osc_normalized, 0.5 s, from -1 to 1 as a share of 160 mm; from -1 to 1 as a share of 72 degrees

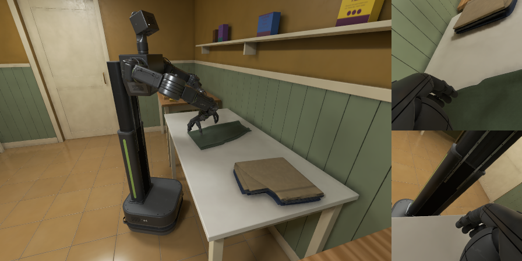R 385 -134 129, 0 0 -100, -91 41 0, 78, tips 12 -6 104, 18 85 105, 3 85 105, -11 85 102, -23 84 88. L 463 64 129, 0 0 -100, -93 36 0, 78, tips 13 6 104, 18 -84 105, 3 -84 105, -11 -85 103, -24 -84 88. Base. Camera 540 -1098 575, -14 90 -41, 99 15 -1

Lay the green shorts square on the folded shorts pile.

[0.000, -0.002, 0.000, 0.000, 0.000, 0.000, -0.93, 0.000, 0.000, 0.000, 0.000, 0.000, 0.000, 0.000, 0.000, 0.000, 0.000, 0.000, 0.000, 0.000, 0.000, 0.000, 0.000, -0.006, 0.000, 0.000, 0.000, 0.000, -0.93, 0.000, 0.000, 0.000, 0.000, 0.000, 0.000, 0.000, 0.000, 0.000, 0.000, 0.000, 0.000, 0.000, 0.000, 0.000, 0.320, -0.484, 0.220]
